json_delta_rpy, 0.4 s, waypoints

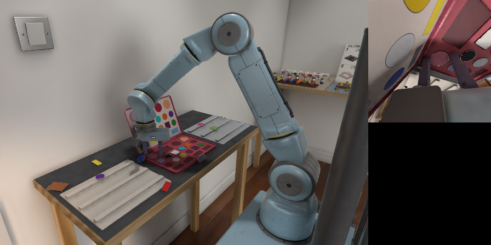R 500 136 21, 0 0 -100, -76 -65 0, 38. Camera -72 631 441, 59 -71 -38, -77 -63 -1

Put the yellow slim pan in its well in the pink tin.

{"arm": {"position": {"x": 0.6, "y": 0.3, "z": 3.0}}}
